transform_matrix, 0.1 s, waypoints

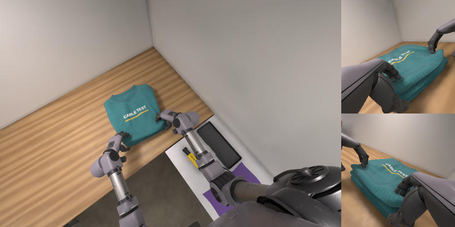R 460 -110 890, -1 36 -93, 95 29 10, 55, tips 15 12 124, 24 82 125, 5 82 125, -14 82 122, -35 82 109. L 461 110 890, -1 -35 -94, -95 29 -10, 55, tips 15 -12 125, 24 -81 125, 5 -82 125, -14 -81 121, -35 -82 109. Base. Camera 209 -27 1736, 32 -18 -93, -49 -87 0
right matrix: -0.309 0.951 -0.012 0.460 0.887 0.292 0.358 -0.110 0.344 0.100 -0.934 0.890; gripper: 0.055; thumb: 0.015 0.012 0.124; index: 0.024 0.082 0.125; middle: 0.005 0.082 0.125; ring: -0.014 0.082 0.122; little: -0.035 0.082 0.109
left matrix: -0.311 -0.950 -0.012 0.461 -0.888 0.295 -0.352 0.110 0.338 -0.099 -0.936 0.890; gripper: 0.055; thumb: 0.015 -0.012 0.125; index: 0.024 -0.081 0.125; middle: 0.005 -0.082 0.125; ring: -0.014 -0.081 0.121; little: -0.035 -0.082 0.109
base: 0.000 0.000 0.000

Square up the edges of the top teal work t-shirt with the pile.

right matrix: -0.304 0.952 -0.025 0.456 0.890 0.293 0.348 -0.110 0.339 0.083 -0.937 0.893; index: 0.023 0.082 0.125
left matrix: -0.308 -0.951 -0.020 0.456 -0.890 0.296 -0.347 0.110 0.336 -0.089 -0.938 0.893; thumb: 0.015 -0.011 0.124; index: 0.023 -0.081 0.125; middle: 0.005 -0.083 0.125
